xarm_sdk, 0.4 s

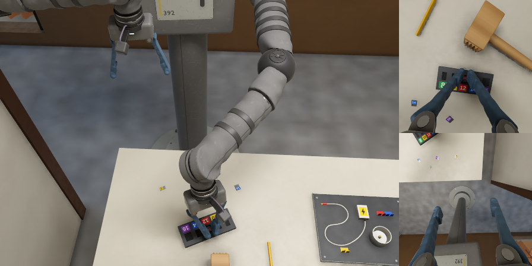R 400 -115 316, 0 0 -100, 5 -100 0, 124. L 727 60 24, 26 9 -96, 34 -94 0, 7. Camera 1115 37 1014, -59 0 -81, 2 100 -2
right.set_servo_cartesian([399.5, -115.1, 315.5, -179.9, 0.0, 3.1])
right.set_gripper_position(850)
left.set_servo_cartesian([727.1, 59.7, 24.3, 180.0, -16.1, 19.9])
left.set_gripper_position(48)

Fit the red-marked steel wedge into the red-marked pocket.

right.set_servo_cartesian([399.6, -115.0, 315.5, -179.9, 0.0, 3.1])
left.set_servo_cartesian([727.1, 60.2, 32.0, 180.0, -16.1, 19.9])
left.set_gripper_position(150)
